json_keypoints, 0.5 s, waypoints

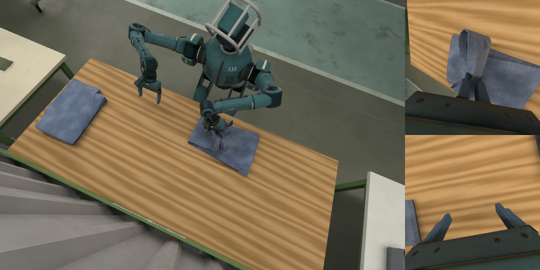R 436 -301 170, 34 0 -94, 0 -100 0, 100. L 482 144 181, 4 49 -87, -1 -87 -49, 11. Base. Camera 909 143 1112, -38 -8 -92, -39 92 8
{"right": {"points": [394.9, -301.0, 282.9, 435.3, -240.9, 169.9, 435.8, -361.4, 170.2]}, "left": {"points": [476.6, 85.4, 286.2, 481.9, 130.1, 173.9, 482.1, 157.3, 189.0]}, "base": [0.0, 0.0, 0.000]}

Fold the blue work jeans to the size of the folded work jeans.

{"right": {"points": [395.5, -301.0, 283.0, 435.3, -241.1, 169.6, 435.6, -361.6, 170.1]}, "left": {"points": [477.7, 16.4, 232.0, 481.2, 81.2, 130.2, 481.4, 101.3, 146.3]}, "base": [0.0, -0.7, 0.000]}
